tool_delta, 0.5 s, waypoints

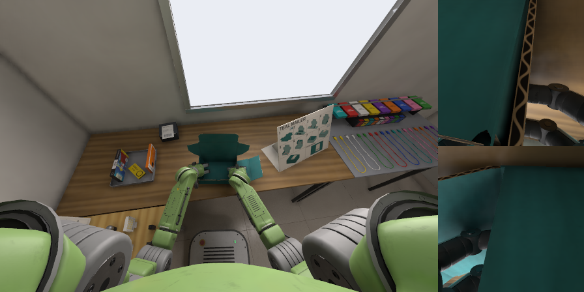R 107 815 391, 7 80 60, -100 9 -1, 0, tips 19 -9 130, 18 5 130, -18 8 130, -18 -7 130. L -112 804 406, 13 79 60, -99 16 0, 18, tips 19 15 129, 18 -19 128, -18 -17 129, -18 12 131. Base. Camera 835, 0 82 57, 100 0 0

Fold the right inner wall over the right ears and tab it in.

R501500502500500499500t500511492i499486491m499484490r499520483 L500501501490499507482t500491497i500510497m500515492r500480488 B500500500
